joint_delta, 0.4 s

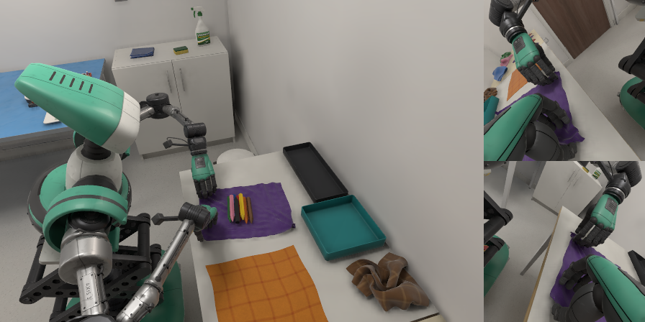R joints 84 85 -63 142 104 -58 -25, 375 -147 22, 0 0 -100, 21 98 0, 32, tips 15 23 124, 21 70 125, 4 70 125, -12 71 121, -28 73 109. L joints 97 56 -76 130 98 -62 -22, 401 39 22, 1 0 -100, 4 100 0, 32, tips 15 -24 125, 21 -70 126, 4 -71 125, -12 -71 122, -28 -73 109. Torso joints 88. Base. Camera 391 -791 802, 15 77 -63, 97 -24 -5

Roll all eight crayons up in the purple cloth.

R490500492499487510496501t500500500i500499499m500500500r500500500l500500500 L491500494500488507497500t500500500i500500500r500500500l500500500
